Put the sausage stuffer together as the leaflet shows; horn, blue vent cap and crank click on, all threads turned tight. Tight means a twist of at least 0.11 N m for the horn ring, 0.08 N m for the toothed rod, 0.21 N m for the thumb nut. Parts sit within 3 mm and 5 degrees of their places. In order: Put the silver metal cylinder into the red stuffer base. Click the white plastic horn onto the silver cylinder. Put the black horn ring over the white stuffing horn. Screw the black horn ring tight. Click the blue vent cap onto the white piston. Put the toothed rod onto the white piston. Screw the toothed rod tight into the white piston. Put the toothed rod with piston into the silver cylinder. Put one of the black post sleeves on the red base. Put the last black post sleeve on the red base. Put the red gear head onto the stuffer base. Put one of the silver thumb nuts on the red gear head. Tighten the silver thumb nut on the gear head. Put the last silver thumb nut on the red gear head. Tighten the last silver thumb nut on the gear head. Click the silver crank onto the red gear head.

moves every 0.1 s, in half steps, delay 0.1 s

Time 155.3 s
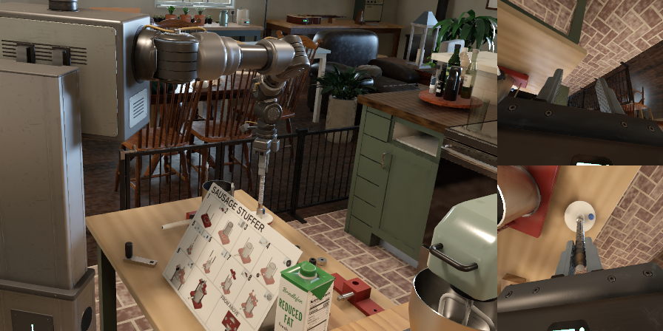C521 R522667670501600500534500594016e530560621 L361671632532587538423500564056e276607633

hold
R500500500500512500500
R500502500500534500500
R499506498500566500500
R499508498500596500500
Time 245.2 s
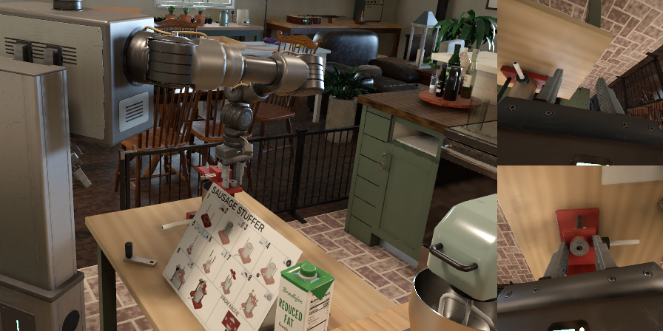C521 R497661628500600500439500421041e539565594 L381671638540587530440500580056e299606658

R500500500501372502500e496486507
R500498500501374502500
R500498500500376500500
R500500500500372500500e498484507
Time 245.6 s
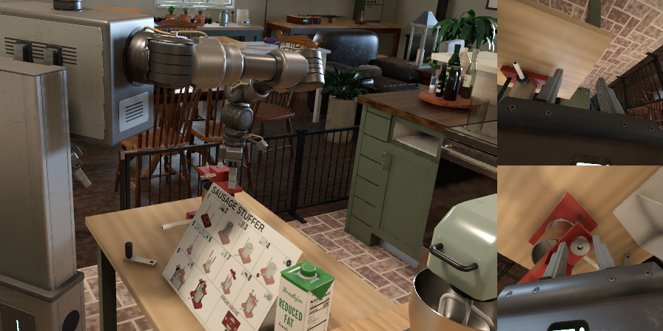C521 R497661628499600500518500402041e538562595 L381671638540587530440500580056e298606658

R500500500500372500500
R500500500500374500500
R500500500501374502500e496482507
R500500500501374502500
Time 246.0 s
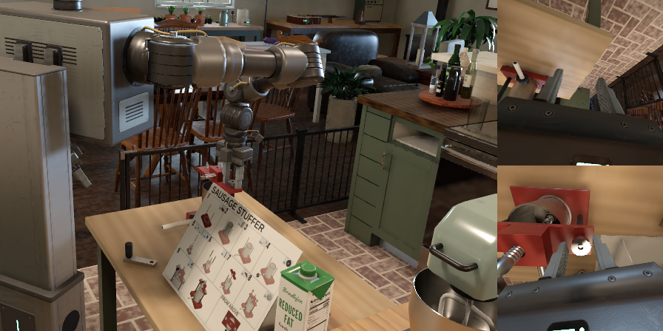C521 R497661628500600499585500448041e537559596 L381671638540587530440500580056e298606658

R500500500501372502500
R500498500500372500500
R500500500500374500500e493482510
R500500500501372502500
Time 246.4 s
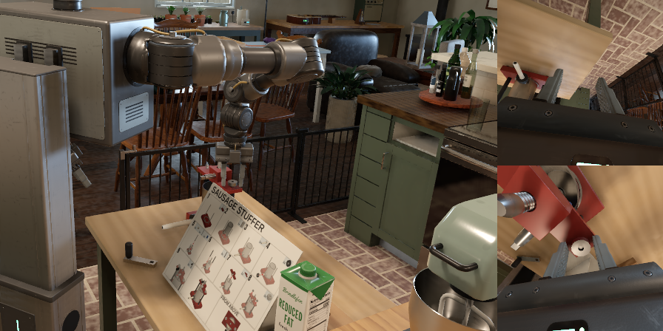C521 R497661628500600499596500528041e536556598 L381671638540587530440500580056e298606658

R500500500501372502500e501500498
R499500498501374502500
R499500498501374502500
R500498500502374499500e498502501
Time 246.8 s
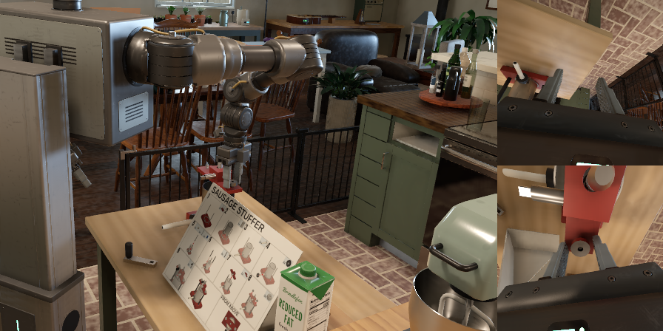C521 R497662627500600499543501590041e536556598 L381671638540587530440500580056e298606658

R500498500500384500500
R500500500500408500500
R501500502500440500500
R500500500500470500500
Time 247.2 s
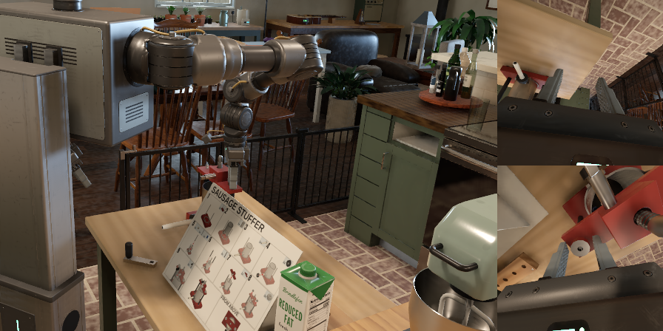C521 R497661628500600500475500597041e536556598 L381671638540587530440500580056e298607658

hold
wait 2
R500500500500500500460
hold
hold
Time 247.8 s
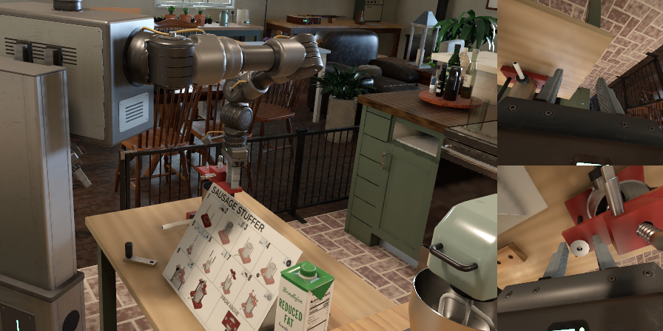C521 R497661628500600499467501595041e536555598 L381671638540587530440500580056e298607658

hold
hold
hold
R498500501500514500500
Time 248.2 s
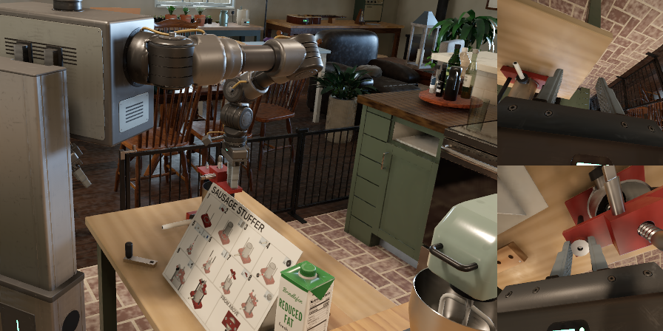C521 R497661627500600499467501595027e536555598 L381671638540587530440500580056e298607658

R498500501500536500500
R498500501500566500500
R498500501500596500500
R498500501500618500500
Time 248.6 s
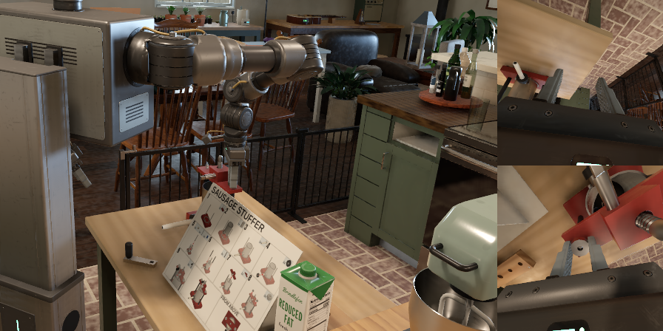C521 R497661627500600499496501600027e537557597 L381671638540587530440500580056e298607658

R498500501500626500500
R498500501500628500500
R498500501499628498500e503514495
R498500501499628498500
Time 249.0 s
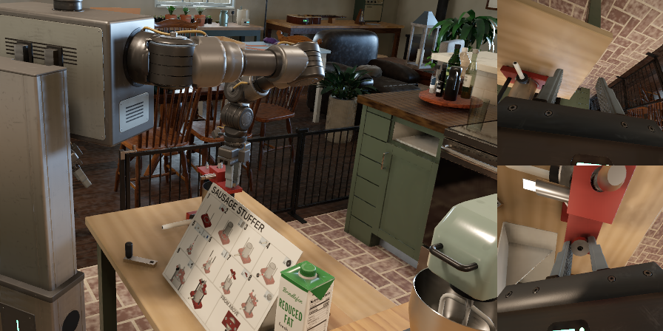C521 R497661628499600500570501571027e538561595 L381671638540587530440500580056e298607658

R498500501499628498500
R498500501500626500500
R498500501500626500500e504512493
R498500499500626500500
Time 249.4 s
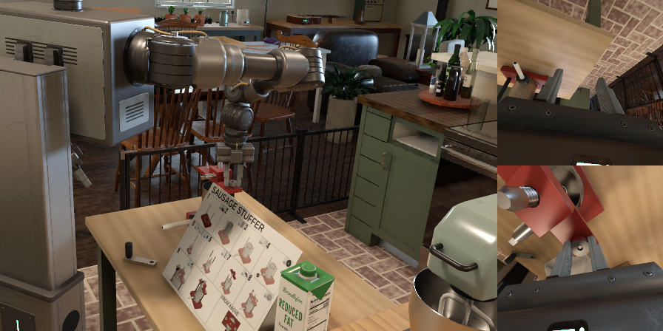C521 R497661628500600500600500496027e539564594 L381671638540587530440500580056e298606658

R498500499499628498500
R498500499499628498500
R496500499498626501500e499510498
R496500499498628501500
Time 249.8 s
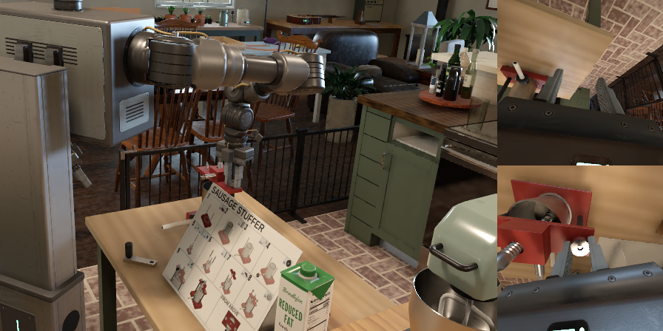C521 R497661628500600500564500423027e539566593 L381671638540587530440500580056e298606658

R496500501498626499500
R496500501498626501500e496512501
R496500501498626501500e497496505
R496500501498628501500e496492507
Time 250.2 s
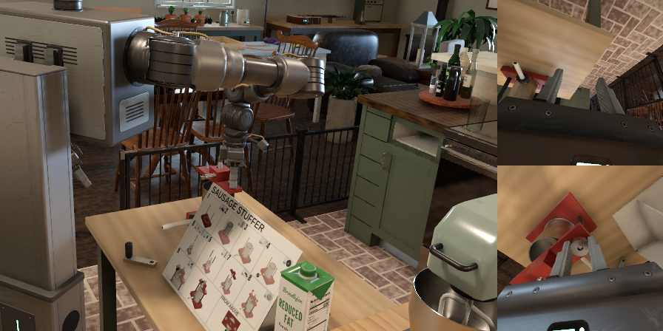C521 R497661627500600500485500401027e539567592 L381671637540587530440500580056e299606658

R496500501498626501500
R496500501498626501500
R496500501498628501500e497498505
R496500501498614501500e496486509
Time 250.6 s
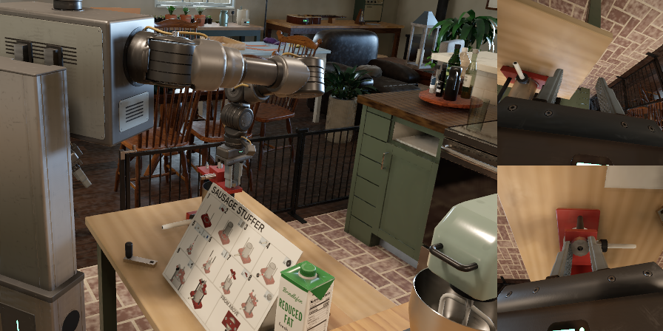C521 R497662627500600500417500445027e539568592 L381671638540587530440500580056e299606658

R496500501498592501500
R497500503498562501500
hold
hold
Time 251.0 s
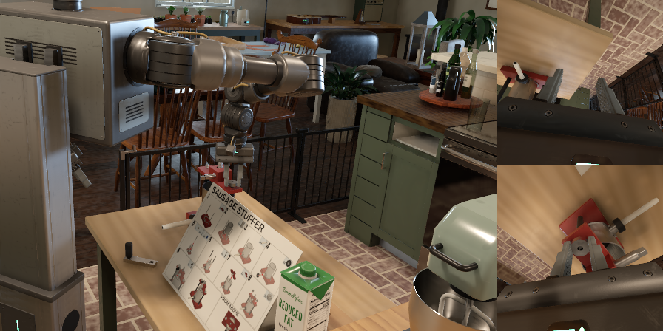C521 R497662627500600499400500497027e539567593 L381671638540587530440500580056e299606658

R497500503500500500500
hold
hold
R498500501500500500500
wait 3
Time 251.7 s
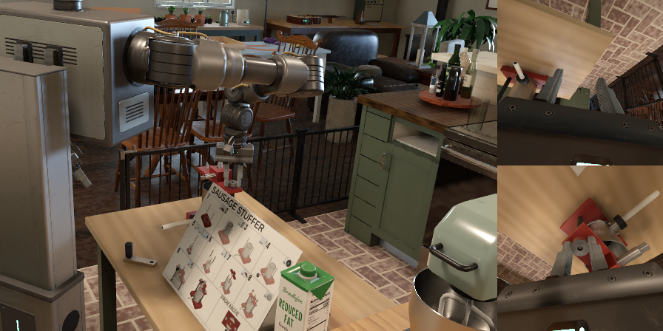C521 R497662627500600499400500499027e539567593 L381671638540587530440500580056e299606658

R500500500500500500500
hold
hold
hold
R500500500500500500514
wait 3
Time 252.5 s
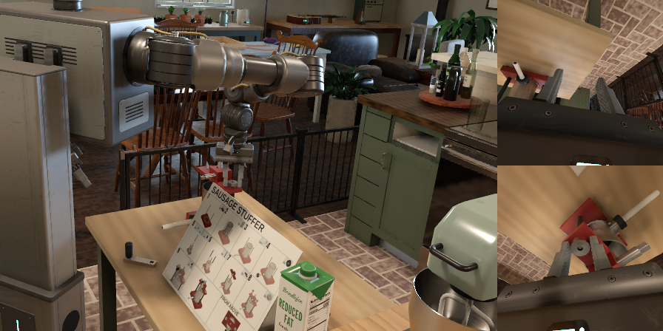C521 R497662627500600499400500499041e539567593 L381671638540587530440500580056e299606658

hold
R498500501500484500500
R498500501500460500500
R499500502500428500500
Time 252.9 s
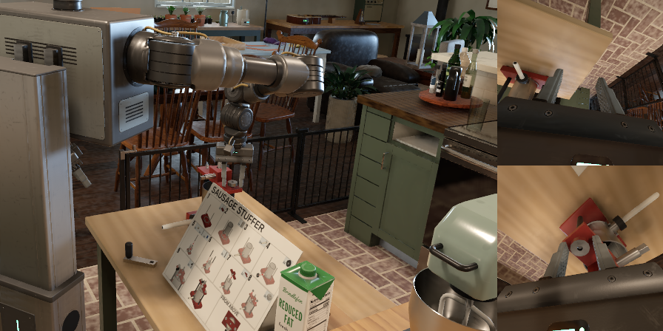C521 R497662627500600499401500489041e539567593 L381671638540587530440500580056e299606658

R498500501501400502500
R498500501501382502500e498484507
R500500500501374502500
R500500500500374500500
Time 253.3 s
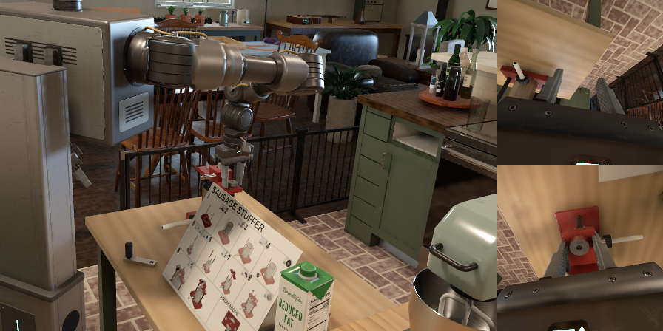C521 R497662628499600500432499426041e539565594 L381671638540587530440500580056e298607658

R500498500500372500500
R500500500500374500500e498484507
R500500500501372502500
R502500499500374500500
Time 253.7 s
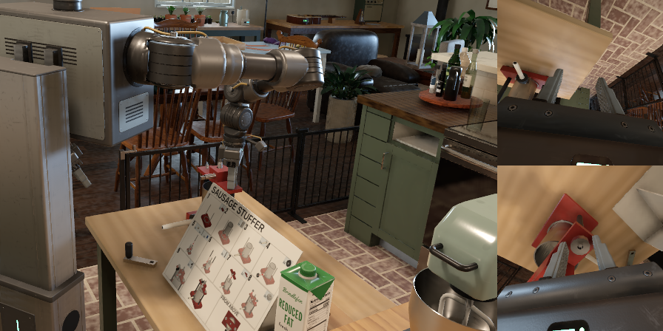C521 R497662628500600499510499400041e538562595 L381671638540587530440500580056e298607658

R500500500500374500500e498482507
R499500498501372502500
R500498500501372502500
R500500500501374502500e496482507
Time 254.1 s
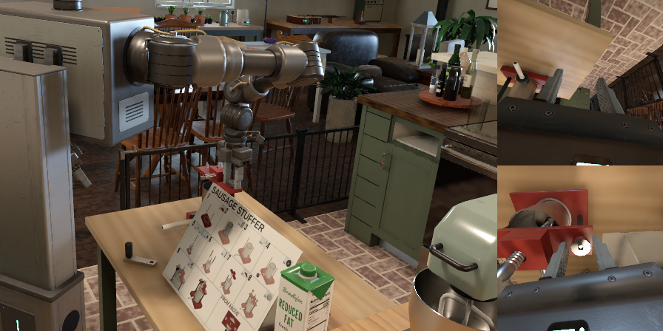C521 R497662628499600499581500441041e537559596 L381671638540587530440500580056e299606658

R500500500502374499500
R500500500502372499500
R500498500500372500500
R499500498501374502500e501498498
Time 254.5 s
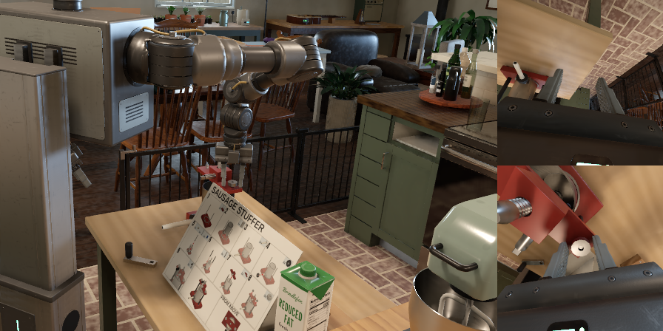C521 R497662628500600500598500521041e536556598 L381671638540587530440500580056e299607658

R500500500501374502500
R500500500501372502500
R500498500500374500500
R500500500500374500500e501504498
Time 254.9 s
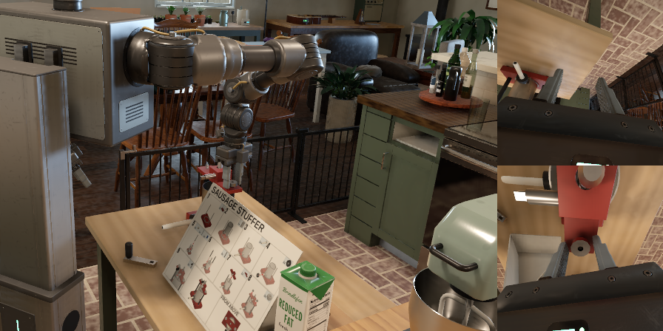C521 R497662628500600500550501586041e536555599 L381671638540587530440500580056e298607658

R500500500500374500500
R500500500500388500500
R500500500500410500500
R499500498500442500500
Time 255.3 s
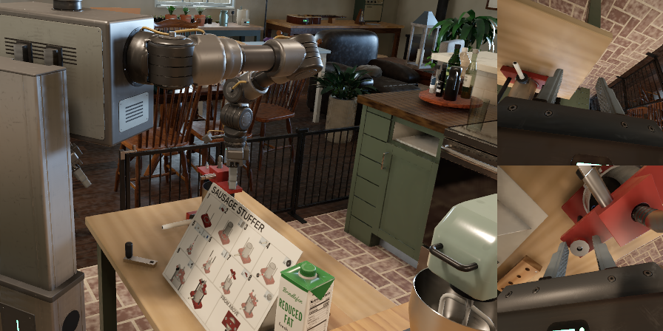C521 R497662628500600500479500598041e536555599 L381671638540587530440500580056e299607658

hold
hold
R500500500
hold
R500500500500500500460
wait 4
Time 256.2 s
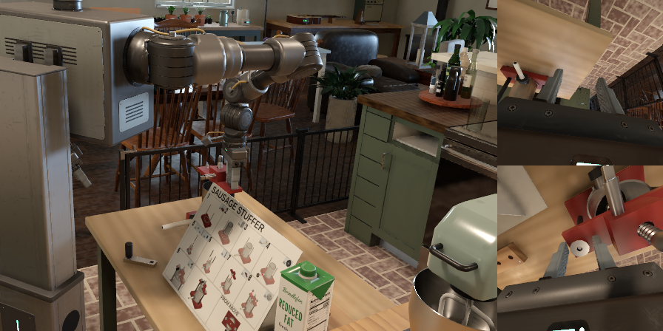C521 R497662628500600500468500595041e536555599 L381671638540587530440500580056e299607658

hold
hold
hold
R501500502501504502500
R501500502501526502500
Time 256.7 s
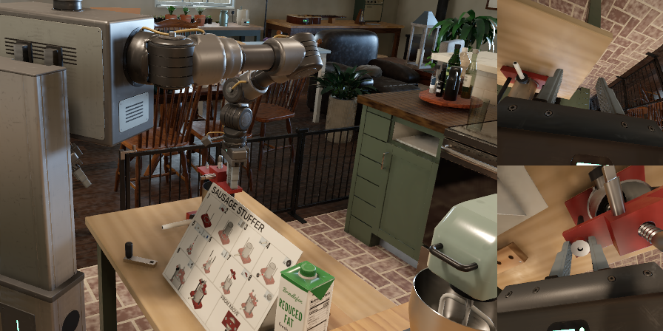C521 R497662627500600499468501595029e536555599 L381671638540587530440500580056e299607658

R501500502500552500500
R501500502500586500500
R500500500500610500500
R500500500500624500500
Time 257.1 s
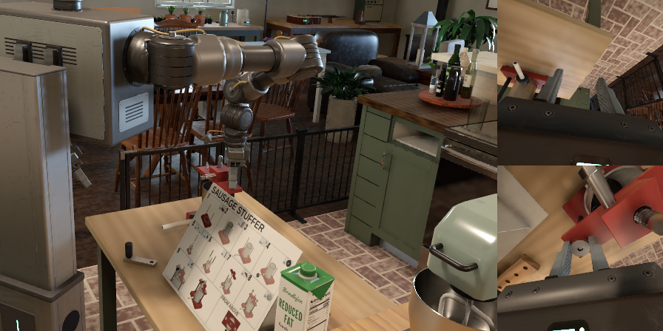C521 R497662627500600499507501600029e537557597 L381671638540587530440500580056e299607658

R500500500499628498500e506514492
R500500500499626498500
R500500500499626498500
R499500498499626498500e503512495
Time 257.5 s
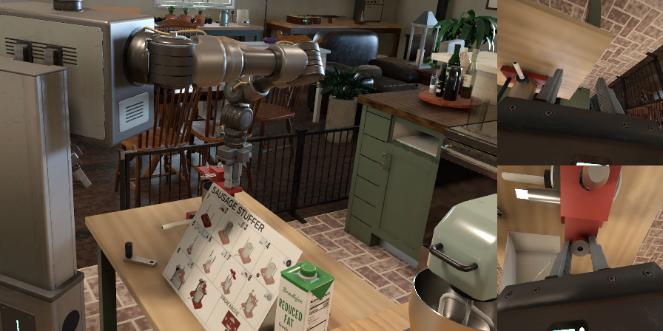C521 R497662628500600500579501562029e538561596 L381671638540587530440500580056e299607658

R499500498499626498500
R498500499499628498500
R498500499499626498500
R498500499499626498500e501510498
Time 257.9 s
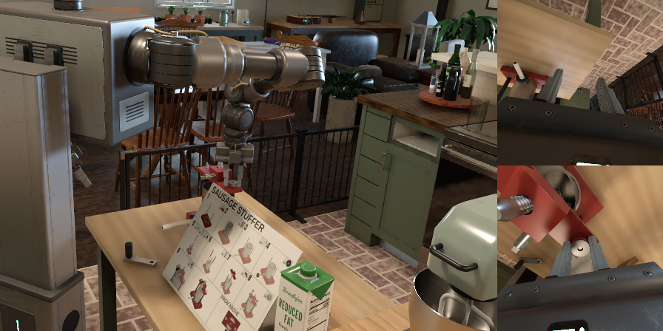C521 R497662628500600500599500483029e538563594 L381671638540587530440500580056e299606658

R498500499499626498500
R498500499498628499500
R496500499498626499500
R496500499498626501500
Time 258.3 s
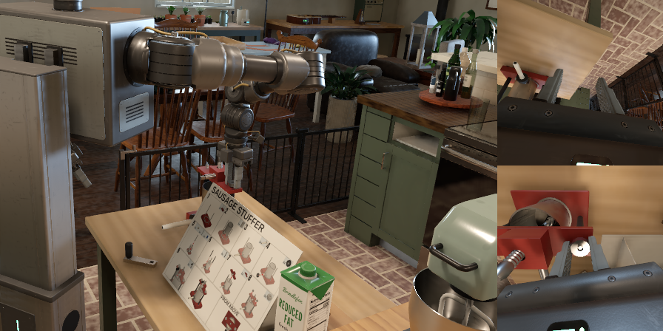C521 R497662628500600500553500415029e539566593 L381671638540587530440500580056e299607658

R496500499498626501500e499510498
R496500499498626501500
R496500499498628501500e497502503
R496500501498628501500e496494507
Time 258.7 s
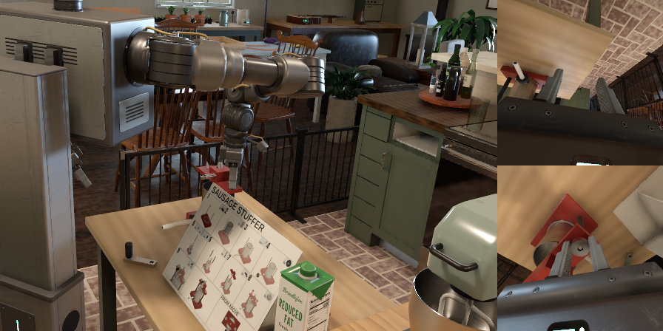C521 R497662627500600500473500404029e539568592 L381671638540587530440500580056e299606658

R496500501498628501500
R496500501498628501500
R496500501498622501500e499510498
R497500503498602501500e497498505
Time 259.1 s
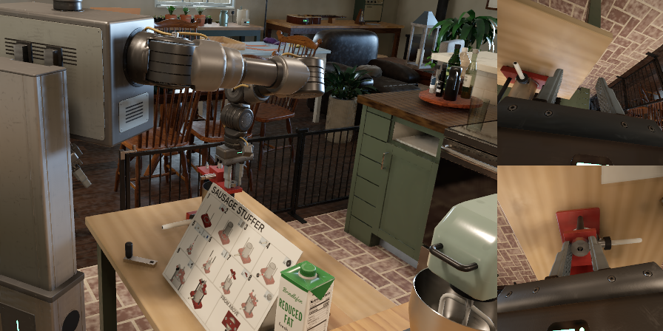C521 R497662627500600500410500456029e539569592 L381671638540587530440500580056e298607658

R497500503498574501500e496486509
R497500503500540500500
hold
hold
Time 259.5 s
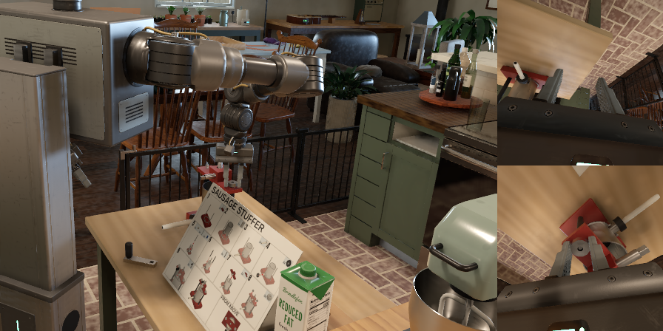C521 R497662627500600499400500498029e539567593 L381671637540587530440500580056e299607658

hold
R497500503501500502513
hold
hold
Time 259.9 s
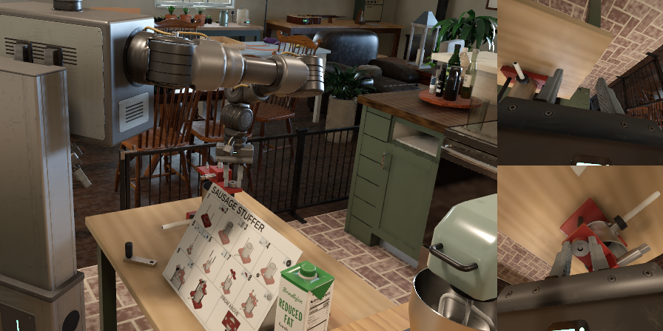C521 R497662627500600500400500499037e539567593 L381671638540587530440500580056e299607658

R500500500500498500500
hold
R500500500500484500500
R500500500500462500500
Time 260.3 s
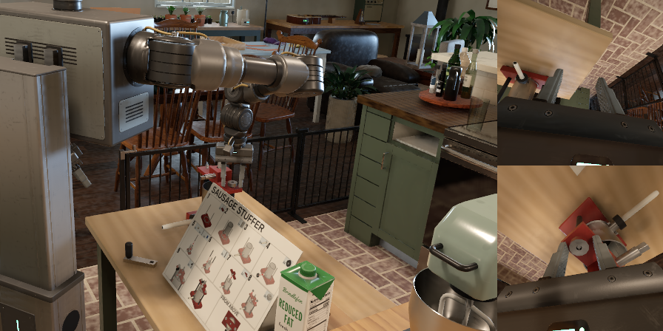C521 R497662628499600499400499498042e539567593 L381671638540587530440500580056e299607658

R500500500500430500500e498486507
R500500500500402500500
R500498500500382500500
R500500500501374502500
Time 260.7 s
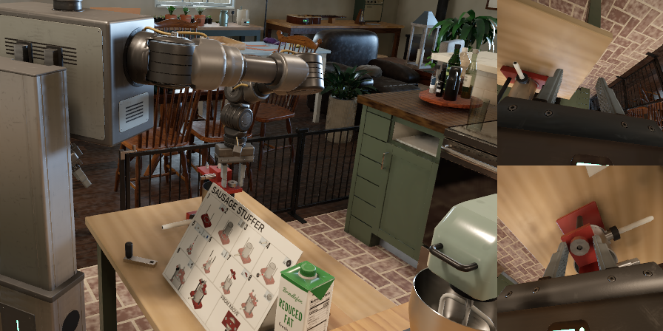C521 R497662628500600499413499451042e538565594 L381671638540587530440500580056e299607658

R500500500501372502500e498480507
R499500498500372500500
R500498500502372499500
R500500500502372499500
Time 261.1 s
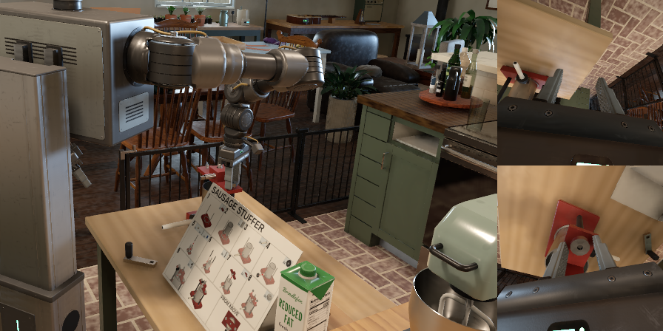C521 R497662628500600499479499402042e538562596 L381671638540587530440500580056e299606658

R500500500501374502500
R500500500500372500500e495482510
R500500500500374500500
R500500500500374500500
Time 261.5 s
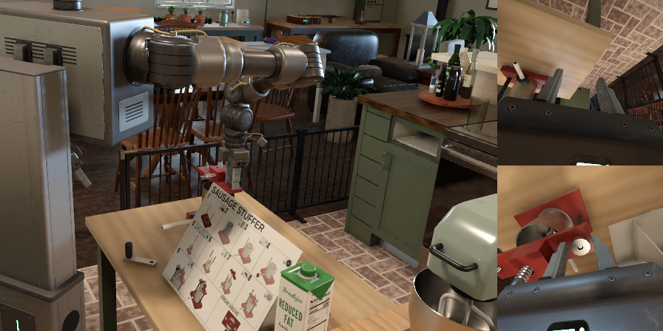C521 R497662628500600500559500419042e537559597 L381671638540587530440500580056e299606658

R500500500501374502500e494484508
R500498500501376502500
R500498500501372502500
R499500498500372500500e500500500
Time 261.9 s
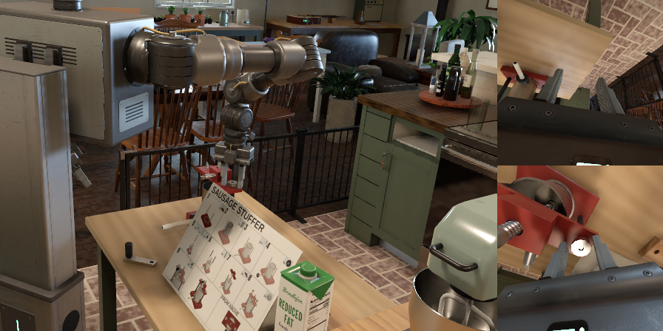C521 R497662628500600499599500488042e536556598 L381671638540587530440500580056e299607658

R500500500500374500500
R500500500500374500500
R501500502501374502500e503506495
R500500500501372502500
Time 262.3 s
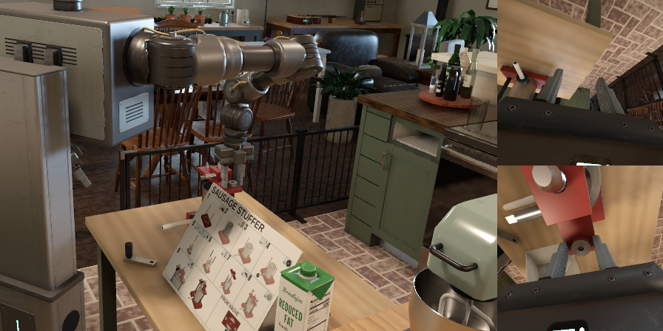C521 R497662628500600499575500566042e536556598 L381671638540587530440500580056e299607658

R499500498501374502500
R500498500500374500500
R500500500500388500500
R500500500500410500500
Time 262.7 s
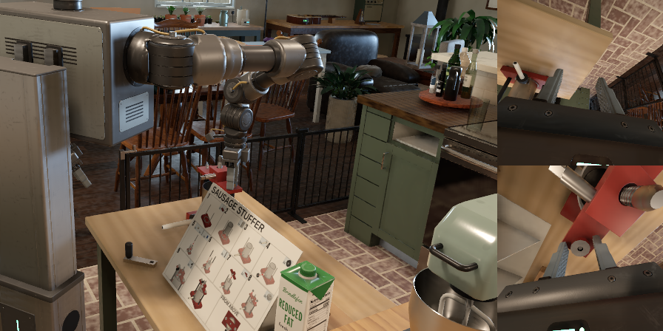C521 R497662628500600499501501600042e536555599 L381671638540587530440500580056e299606658

R500500500500444500500
R499500498500472500500
hold
hold
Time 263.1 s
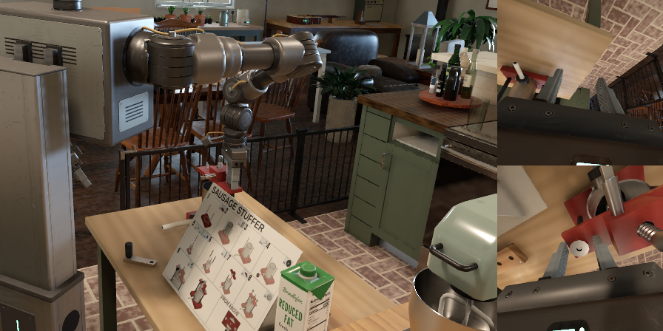C521 R497662628500600499467501594042e535554599 L381671638540587530440500580056e299606658

hold
R500500500500502500460
R500500500500502500460
R500500500500500500460
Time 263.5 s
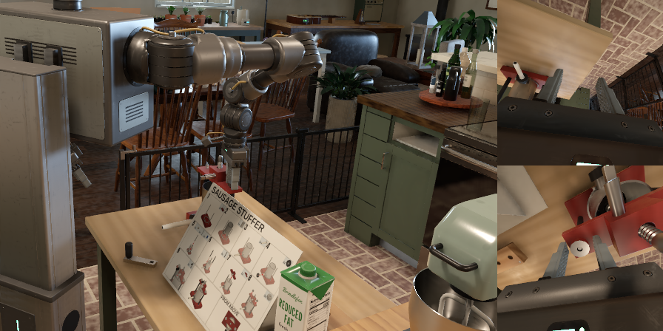C521 R497662627500600499468501595029e535555599 L381671638540587530440500580056e299606658

R501500502501500502471
R501500502500506500500
R501500502500526500500
R501500502500552500500
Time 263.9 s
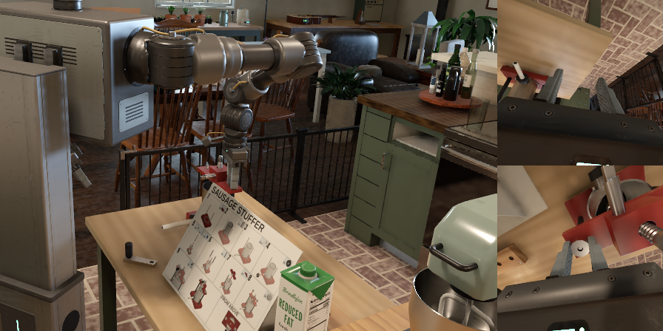C521 R497662627500600499473501596027e536555599 L381671638540587530440500580056e299606658

R501500502500586500500
R500500500500612500500e503510495
R500500500499624498500
R500500500499628498500
